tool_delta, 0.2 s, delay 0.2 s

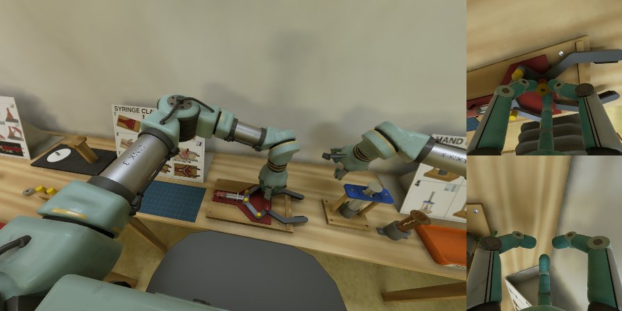R 411 460 400, 16 89 42, 55 -43 71, 29, tips 0 -22 133, 19 11 132, -19 11 133. L 135 524 328, 0 100 0, 100 0 6, 17, tips 0 15 144, 13 -13 146, -15 -2 145. Base. Camera 580, 0 71 71, 100 0 0

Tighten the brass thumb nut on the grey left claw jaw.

R500500500500500500501t500499499i500500500m501500500 L501499498500500563506t499476485i472531470m540503472 B500500500
